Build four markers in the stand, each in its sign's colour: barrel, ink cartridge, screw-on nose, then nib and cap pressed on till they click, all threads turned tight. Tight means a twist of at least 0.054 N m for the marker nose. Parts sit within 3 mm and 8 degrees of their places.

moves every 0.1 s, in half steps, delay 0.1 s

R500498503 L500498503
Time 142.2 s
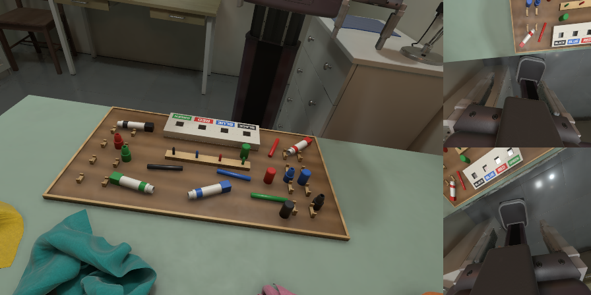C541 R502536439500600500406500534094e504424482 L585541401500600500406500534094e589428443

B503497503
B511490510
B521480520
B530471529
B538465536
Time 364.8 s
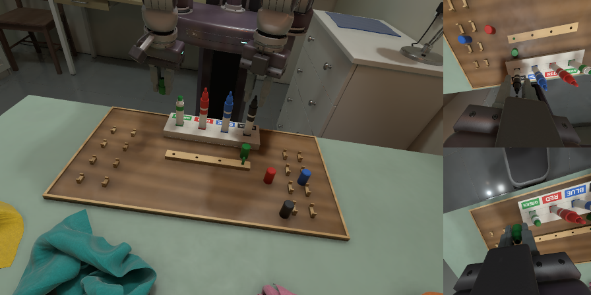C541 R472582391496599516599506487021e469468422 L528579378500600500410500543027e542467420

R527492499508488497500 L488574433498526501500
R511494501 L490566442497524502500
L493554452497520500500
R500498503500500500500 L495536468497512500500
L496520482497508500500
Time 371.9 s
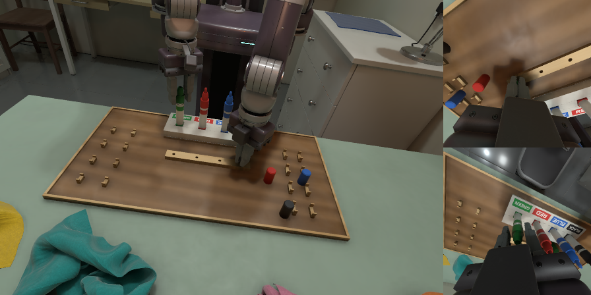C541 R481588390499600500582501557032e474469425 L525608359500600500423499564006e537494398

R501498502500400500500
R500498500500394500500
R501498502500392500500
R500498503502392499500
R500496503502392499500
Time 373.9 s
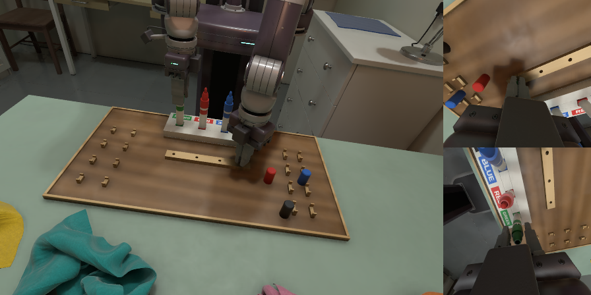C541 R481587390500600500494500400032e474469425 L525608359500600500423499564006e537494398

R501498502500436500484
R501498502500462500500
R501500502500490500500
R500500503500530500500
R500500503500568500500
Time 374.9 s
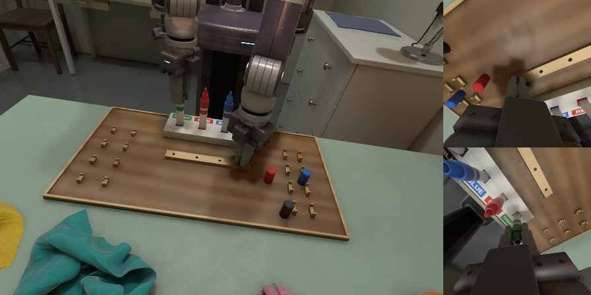C541 R481587390500600500439500420022e474469425 L525608359500600500424499564006e537494398

R500500500500616500500
R500500500500616500500
R501500502498616501500
R501500502498616501500
R501500502497616500500
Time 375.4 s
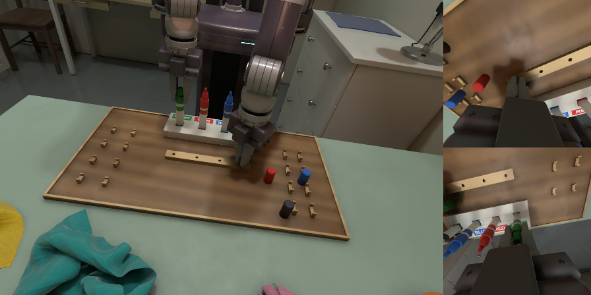C541 R482587390499600500402499519022e474469425 L525608359500600500423499564006e537494398

R498500501497616500500
R500500500499616498500
R500500500499618498500
R500500500498618501500
R501500502498616501500
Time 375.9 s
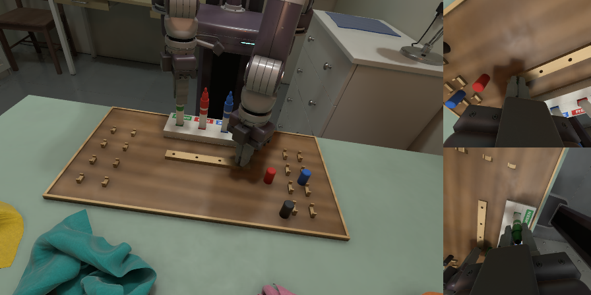C541 R481587390500600500474499596022e474469425 L525608359500600500423499564006e537494398

R501500502498616501500
R498500501498616501500
R498500501497612500500
R500500500498594501500
R500500500500570500500
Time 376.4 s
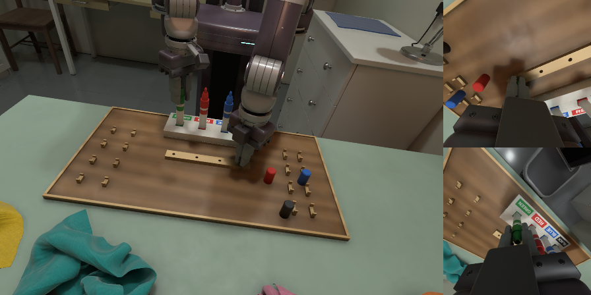C541 R481587390500600500572500569022e474469425 L525608359500600500423499564006e537494398

R501500502498538501500
R500500503498512501500
hold
hold
R500500500500502500510
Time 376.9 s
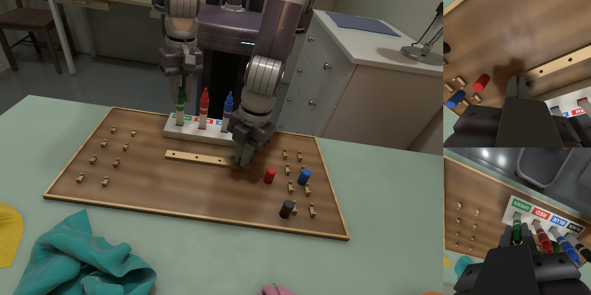C541 R481587390500600500587500549022e474470425 L525608359500600500424499564006e537494398

R500500500500498500500
R500500503500468500500
R500498503500434500500
R500498503500406500500
R501498502500390500500
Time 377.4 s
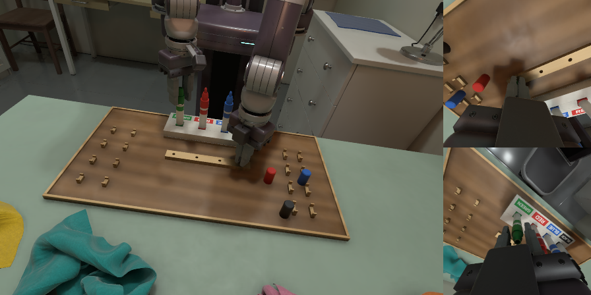C541 R481587390499600500566500576032e474470425 L525608359500600500423499564006e537494398

R501498502500386500500
R500498500500384500500
R498498501500384500500
R500498503502384499500
R500498503502384499500
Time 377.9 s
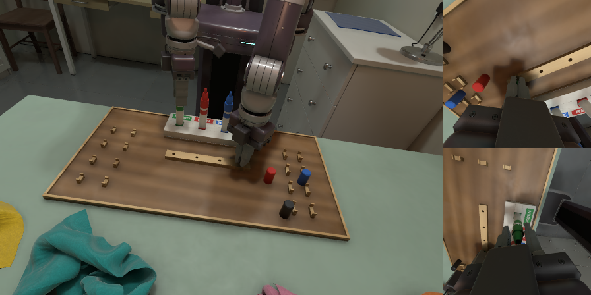C541 R481587390499600500463500593032e474470425 L525608359500600500424499564006e537494398

R500498503500384500500
R501498502500384500500
R501498502500382500500
R498500501500382500500
R500500503500384500500
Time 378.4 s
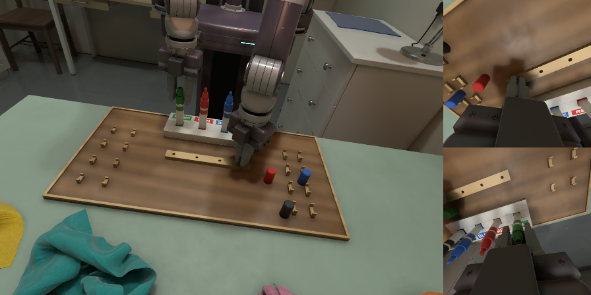C541 R482587390500600500400500507032e474469425 L525608359500600500423499564006e537494398

R501498502500384500500
R501498502500384500500
R500498503500384500500
R500498503500384500500
R498498501500384500500
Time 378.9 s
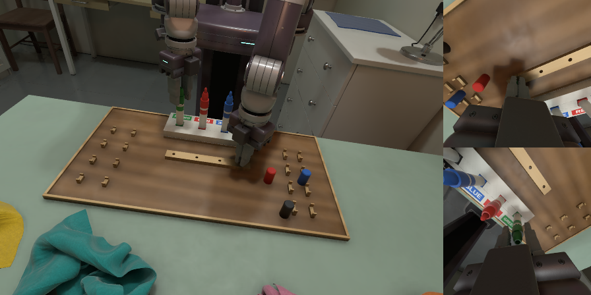C541 R481587390500600500449500414032e474469425 L525608359500600500424499564006e537494398

R500500500500386500500
R501500502498406501500
R500498503498430501484
R500498503500460500500
R500498503500490500500
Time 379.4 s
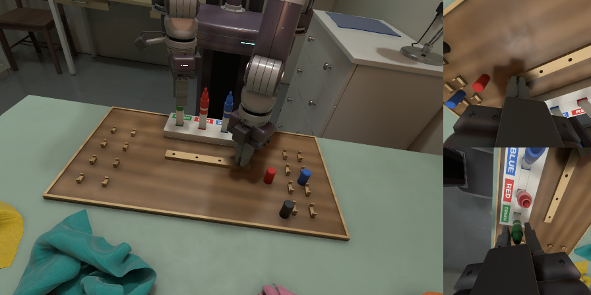C541 R481587390500600500533500405022e474469425 L525608359500600500423499564006e537494398

R501498502500530500500
R501498502500568500500
R501498502500594500500
R500498503500610500490
R500500503500614500500
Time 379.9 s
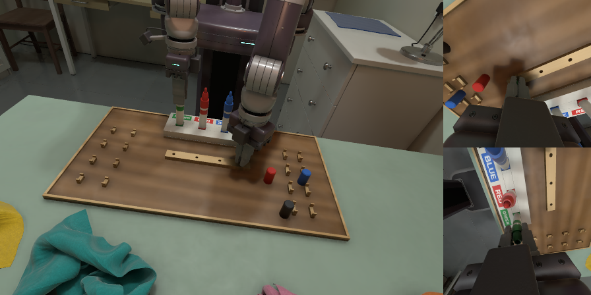C541 R481587390500600500480500402022e474470425 L525608359500600500424499564006e537494398

R501500502500616500500
R501498502500616500500
R501498502499616498500
R501500502499618498500
R500500500500618500500
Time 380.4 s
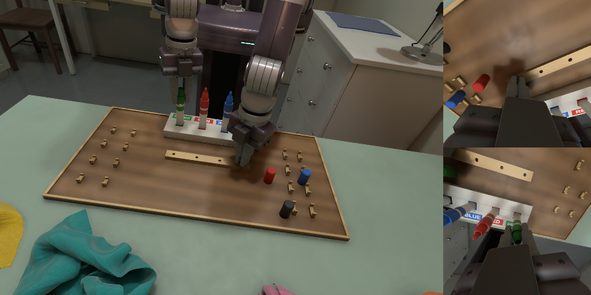C541 R481588390500600500403499474022e474470425 L525608359500600500424499564006e537494398

R500500500500616500500
R500500503497616500500
R500500503497616500500
R501500502500616500500
R500500500500616500500
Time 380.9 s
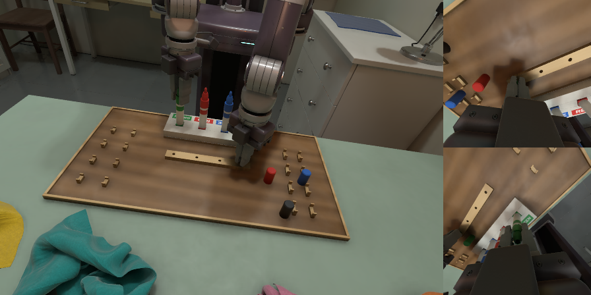C541 R481588390500600500434500575022e474470425 L525608359500600500423499564006e537494398

R500500500498616501500
R500500503498616501500
R500500503497616500500
R498500501497616500500
R500500500500614500500
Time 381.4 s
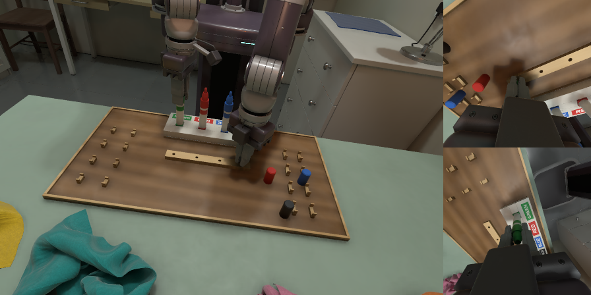C541 R481588390500600500538500592022e474470425 L525608359500600500423499564006e537494398

R501500502500594500500
R501500502498570501500
R500500503498538501500
R498500501500512500500
hold
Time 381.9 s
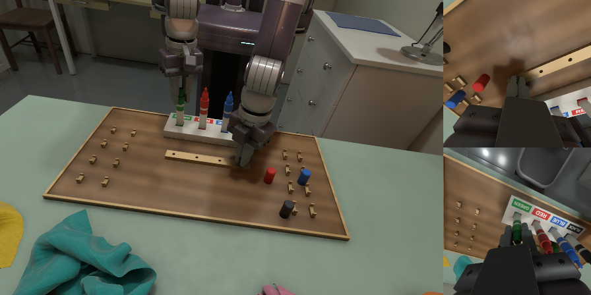C541 R481588390500600500587500550022e474470425 L525608359500600500423499564006e537494398

hold
R501500502498502501510
R501500502498498501500
R500498503500468500500
R500498503500434500500
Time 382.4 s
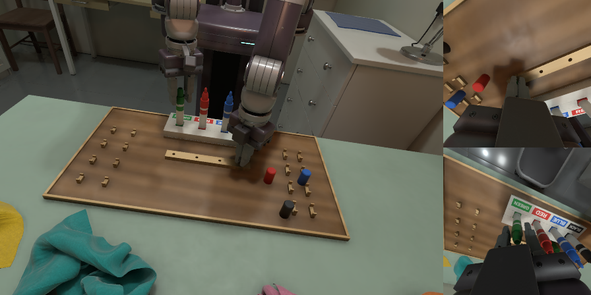C541 R482588390500600500585500553032e474470425 L525608359500600500423499564006e537494398

R498498501500408500500
R500498503500394500500
R501498502500388500500
R501498502500386500500
R500498500500384500500
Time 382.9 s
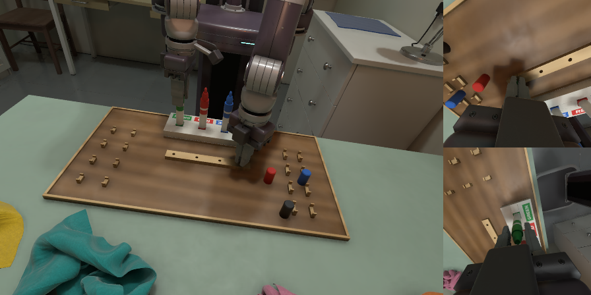C541 R482588390500600500508500600032e474470425 L525608359500600500424499564006e537494398

R498498501500384500500
R500498503500386500500
R500498503500386500500
R501498502501386502500
R501498502501386502500
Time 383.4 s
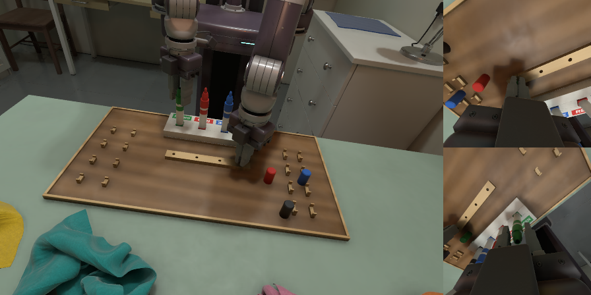C541 R481588390500600500415500552032e474470425 L525608359500600500423499564006e537494398

R501500502500386500500
R498500501500386500500
R498498501500384500500
R500498503500384500500
R501498502500386500500
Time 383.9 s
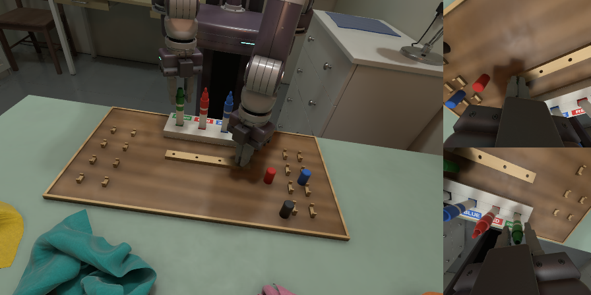C541 R481588390500600499415500448032e474470425 L525608359500600500424499564006e537494398

R501498502501386502500
R500498503501386502500
R500498503500386500500
R498498501500386500500
R500498500500388500500
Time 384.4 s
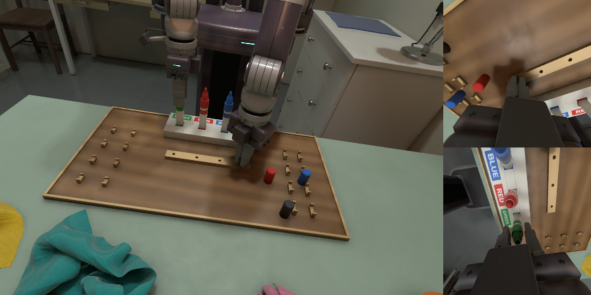C541 R481588390500600500507500400032e474470425 L525608359500600500423499564006e537494398

R501500502500406500500
R500500503500432500484
R500498503500462500500
R501498502500490500500
R501498502500528500500
